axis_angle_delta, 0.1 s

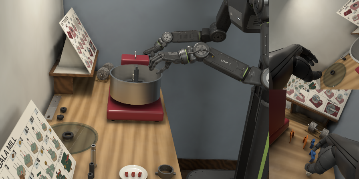R 488 -383 109, 12 29 -95, 97 -21 6, 24, tips 12 14 104, 13 64 105, 6 36 62, -8 33 55, -18 32 50. L 501 229 302, 57 0 -82, -82 0 -57, 22, tips 12 -22 104, 18 -57 106, 3 -57 106, -11 -58 102, -23 -59 92. Base. Camera 639 1555 795, -4 -91 -40, -100 2 5

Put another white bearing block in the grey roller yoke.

right position: 0.0 -2.3 -3.1; rotation: 0.88 0.21 -0.43 6.2; gripper: 2.4; thumb: 0.0 0.0 0.0; index: 0.0 0.0 0.0; middle: 0.0 0.0 0.0; ring: 0.0 0.0 0.0; little: 0.0 0.0 0.0
left position: 0.0 0.0 0.0; index: 0.0 0.0 0.0; middle: 0.0 0.0 0.0; little: -0.1 0.0 0.0
base: 0.0 0.0 0.0
